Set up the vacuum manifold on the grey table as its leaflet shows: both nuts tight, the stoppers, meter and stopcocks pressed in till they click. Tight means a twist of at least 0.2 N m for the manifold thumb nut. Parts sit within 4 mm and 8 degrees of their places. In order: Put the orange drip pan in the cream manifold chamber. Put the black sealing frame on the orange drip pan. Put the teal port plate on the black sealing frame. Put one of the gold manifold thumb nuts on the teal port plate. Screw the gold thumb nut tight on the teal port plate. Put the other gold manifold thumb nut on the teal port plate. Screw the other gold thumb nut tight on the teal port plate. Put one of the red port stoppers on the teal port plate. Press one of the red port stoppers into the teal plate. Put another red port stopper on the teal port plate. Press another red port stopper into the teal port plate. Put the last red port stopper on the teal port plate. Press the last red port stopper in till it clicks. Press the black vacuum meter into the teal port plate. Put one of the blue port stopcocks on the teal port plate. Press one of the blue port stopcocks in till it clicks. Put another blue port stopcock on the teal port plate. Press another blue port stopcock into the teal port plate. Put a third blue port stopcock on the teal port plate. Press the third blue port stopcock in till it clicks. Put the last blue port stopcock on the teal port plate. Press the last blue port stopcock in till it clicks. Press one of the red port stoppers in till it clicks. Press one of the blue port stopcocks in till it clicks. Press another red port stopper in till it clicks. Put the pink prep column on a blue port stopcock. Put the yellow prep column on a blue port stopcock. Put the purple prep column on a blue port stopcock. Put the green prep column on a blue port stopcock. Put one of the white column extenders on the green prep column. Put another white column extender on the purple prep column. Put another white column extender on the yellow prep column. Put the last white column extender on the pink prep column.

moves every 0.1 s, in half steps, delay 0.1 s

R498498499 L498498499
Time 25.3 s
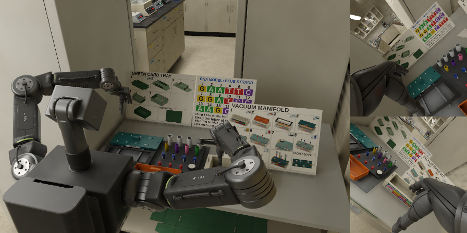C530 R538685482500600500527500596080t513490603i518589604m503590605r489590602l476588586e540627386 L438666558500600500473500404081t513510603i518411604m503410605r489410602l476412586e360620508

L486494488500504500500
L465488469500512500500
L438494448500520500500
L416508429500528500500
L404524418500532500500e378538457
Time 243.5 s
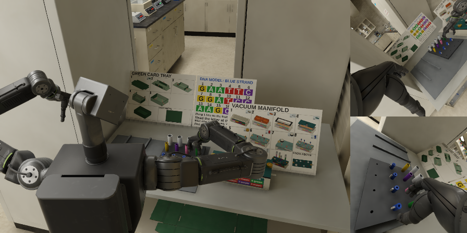C530 R515727550500600500443499582048t512508604i520570605m505570605r492534555l482532550e561676464 L390654523500600500454500411081t513510603i518411604m503410605r489410602l476412586e318634466

hold
hold
R500520497t500503500i500497500m501497500
R499540496t500505500i500495500m501495500
R499548496t500505500i500495500m500495500
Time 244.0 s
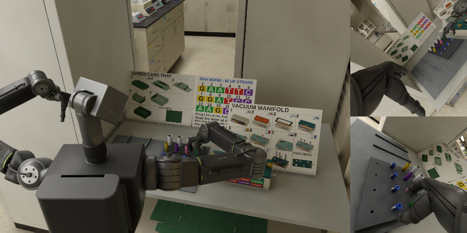C530 R515729550500600500443500582046t512510604i520568605m505568605r492534555l482532550e561676465 L390654523500600500454500411081t513510603i518411604m503410605r489410602l476412586e318634466

R499542498t500505500i500495500m500495500
R499526498t500504500i500495500m500495500
Rt500504500i500495500m500495500
Rt500504500i500495500m500495500
Rt500504500i500495500m500495500
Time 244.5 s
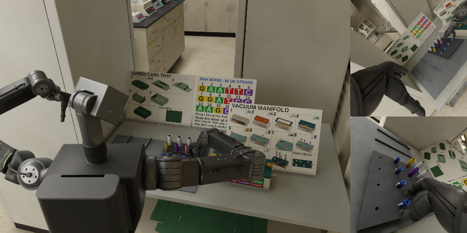C530 R514736550500600500443500582031t512516604i520560605m505560605r492534555l482532550e560679465 L390654523500600500454500411081t513510603i518411604m503410605r489410602l476412586e318634466

Rt500504500i500495500m500495500
Rt500504500i500495500m500495500
Rt500504500i500495500m500495500
Rt500505500i500495500m500495500
Rt500505500i500495500m500495500
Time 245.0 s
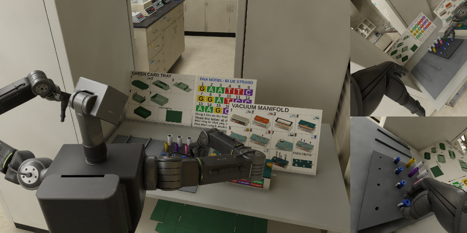C530 R514736550500600500443500582018t512522605i520552605m505552605r492534555l482532550e560679465 L390654523500600500454500411081t513510603i518411604m503410605r489410602l476412586e318634466

Rt500505500i500494500m500495500
Rt500505500i500494500m500495500
Rt500501500i500497500m500495500
Rt500504499i499497499m500498499
Rt501510497i499496498m500497498r500500499l500501499
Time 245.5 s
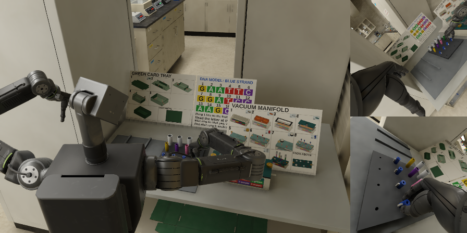C530 R514736550500600500443499582009t512525605i520547606m506547606r492534555l482532550e560679465 L390654523500600500454500411081t513510603i518411604m503410605r489410602l476412586e318634466

Rt501513496i499495498m499497497r500500497l500500498
Rt501510497i499496498l501500498
Ri499495498l501500498
Rt501508498r500500498l502499500
hold
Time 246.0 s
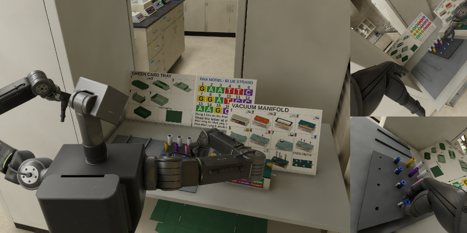C530 R514736550500600500443499582007t513527604i520547606m505547605r492534552l483533547e560679465 L390654523500600500454500411081t513510603i518411604m503410605r489410602l476412586e318634466

hold
Rl501499501
hold
Rt500508498m500497499
hold
hold
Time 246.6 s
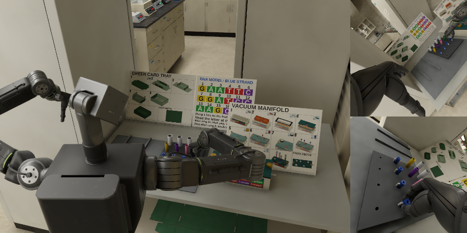C530 R514736550500600500443499582007t513527604i520547605m505547605r492533551l484531548e560679465 L390654523500600500454500411081t513510603i518411604m503410605r489410602l476412586e318634466

hold
hold
R499482498
R500464497
R503442498
R509426496
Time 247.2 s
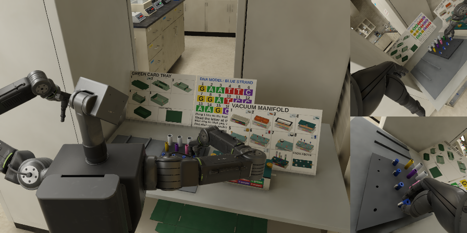C530 R514732550500600500443499582007t513527604i520547605m505547605r492533551l484531548e561678465 L390654524500600500454500411081t513510603i518411604m503410605r489410602l476412586e318634466

R527412490
R547406483
R574412476500502500500
R592428470
R605448468
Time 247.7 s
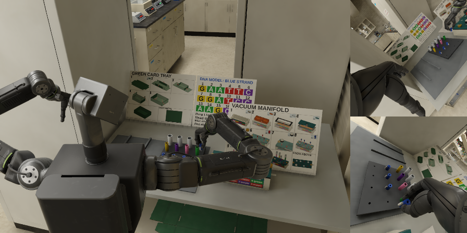C530 R522715547500600501444499583007t513527604i520547605m505547605r492533551l484531548e564671459 L390654523500600500454500411081t513510603i518411604m503410605r489410602l476412586e318634466

R611462466500502500500
R616474465
R617482464499502498500
R617490464499502498500
R617494464
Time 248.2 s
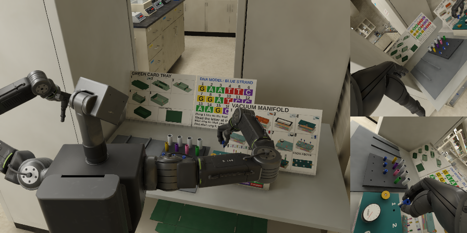C530 R550707539500600501445499583007t513527604i520547605m505547605r492533551l484531548e567665447 L390654523500600500454500411081t513510603i518411604m503410605r489410602l476412586e318634466

R619498463500502500500
R619502463
R616508462500504497500
R610518464
R588534471
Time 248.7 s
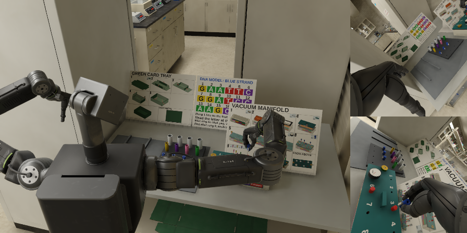C530 R577707531499600501446499584007t513527604i520547605m505547605r492533551l484531548e567663443 L390654523500600500454500411081t513510603i518411604m503410605r489410602l476412586e318634466

R559544482
R530536490
R509518496
R500504497
hold
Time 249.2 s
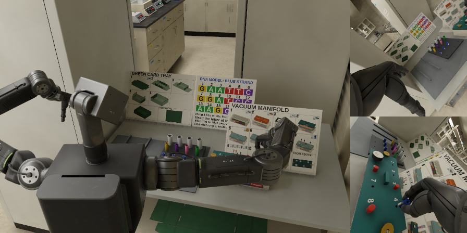C530 R587714528500600501447500585007t513527604i520547605m505547605r492533551l484531548e567665445 L390654524500600500454500411081t513510603i518411604m503410605r489410602l476412586e318634466

hold
R496500495503494500500
R494502492507486502500
R494506492
R496506495503492500500
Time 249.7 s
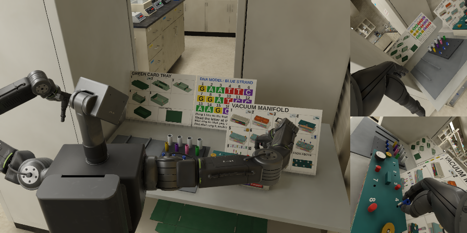C530 R587715528500600502444498583007t513527604i520547605m505547605r492533551l484531548e567665444 L390654523500600500454500411081t513510603i518411604m503410605r489410602l476412586e318634466

R498508497
R499508498
R499508498
R499506498
R496506498
